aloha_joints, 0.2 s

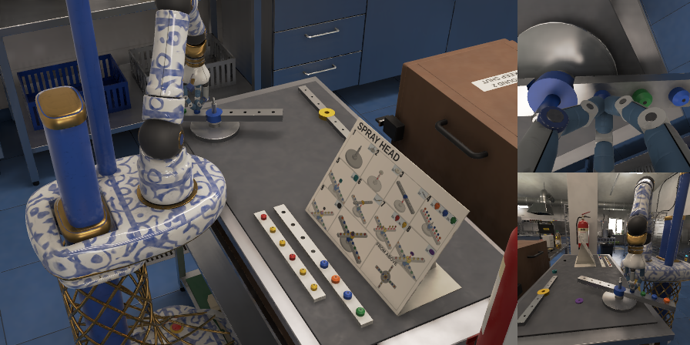R joints -53 29 6 107 -2 45 -59, 287 381 97, -3 1 -100, -49 87 2, 0, tips 0 -7 148, 6 4 148, -7 5 148. Torso joints 578. Base. Camera -294 -1322 1206, 34 72 -61, 90 -43 0
[-0.926, 0.506, 0.113, 1.868, -0.032, 0.778, -1.038, 0.00, 0.000, -0.007, 0.148, 0.006, 0.004, 0.148, -0.007, 0.005, 0.148, 0.578, 0.000, 0.000, 0.000]

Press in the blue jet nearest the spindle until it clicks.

[-0.930, 0.525, 0.113, 1.869, -0.035, 0.759, -1.032, 0.00, 0.000, 0.001, 0.143, -0.004, -0.003, 0.142, 0.002, -0.001, 0.143, 0.577, 0.000, 0.000, 0.000]
